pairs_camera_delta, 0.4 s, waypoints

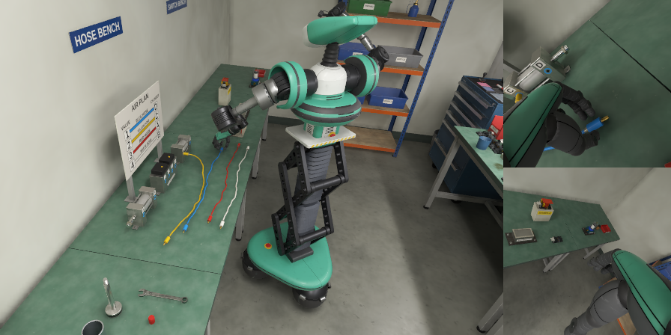R 387 -728 1890, -6 83 56, -47 -52 72, 96, tips 15 -12 123, 21 106 124, 4 106 125, -13 107 122, -28 104 102. L -175 -119 1896, -10 81 58, 98 17 -7, 23, tips 15 -27 124, 23 -65 125, 6 -66 125, -10 -40 66, -21 -39 59. Base. Camera 992, 6 -83 -56

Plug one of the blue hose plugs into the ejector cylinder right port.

R: position x=+0 y=+0 z=+1 rotation rx=-0.1 ry=-0.1 rz=+0.1 | L: position x=-1 y=+8 z=+6 rotation rx=+0.4 ry=+0.3 rz=+0.5 grip=-13 thumb thumb_x=+0 thumb_y=-6 thumb_z=+0 index index_x=+0 index_y=+8 index_z=+0 middle middle_x=+0 middle_y=+7 middle_z=+0 ring ring_x=+0 ring_y=+0 ring_z=-1 little little_x=+0 little_y=+0 little_z=+0 | base forward=+0 left=+0 turn_left=+0.0
